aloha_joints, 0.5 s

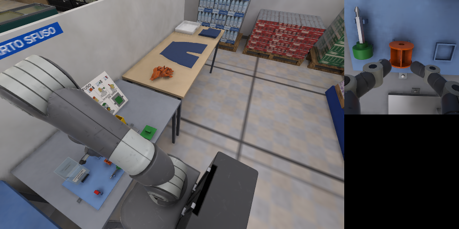R joints -11 36 -8 124 8 24 -21, 492 30 89, 0 0 -100, 100 9 0, 29, tips 0 -28 176, 30 121 160, 0 24 178, -30 122 160. Torso joints 852. Camera -21 93 908, 32 -53 -79, -85 -52 0
[-0.199, 0.636, -0.147, 2.157, 0.147, 0.424, -0.359, 0.19, 0.000, -0.028, 0.176, 0.030, 0.121, 0.160, 0.000, 0.024, 0.178, -0.030, 0.122, 0.160, 0.852]

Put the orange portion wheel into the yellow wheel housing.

[-0.180, 0.691, -0.123, 2.146, 0.173, 0.368, -0.355, 0.05, 0.000, -0.018, 0.175, 0.030, 0.123, 0.158, 0.000, 0.010, 0.176, -0.030, 0.123, 0.159, 0.852]
